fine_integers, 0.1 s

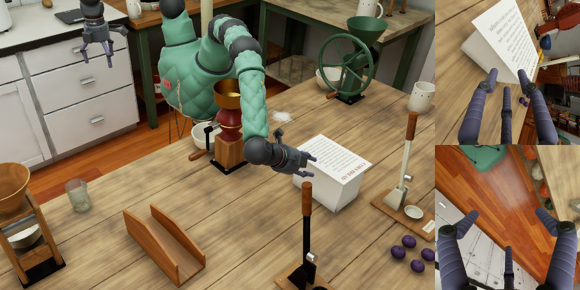R 493 50 327, 0 0 -100, 0 100 0, 102. L 201 803 169, -80 14 -58, -57 10 82, 42. Camera 978 1318 958, -49 -61 -62, -78 63 0
49270,5000,32658,-5,-31398,17,10192,20126,80332,16864,15192,-18109,-9384,4169

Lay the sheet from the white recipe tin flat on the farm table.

49297,5064,32640,-5,-31406,12,10197,20179,80387,16797,15184,-18094,-9375,4169
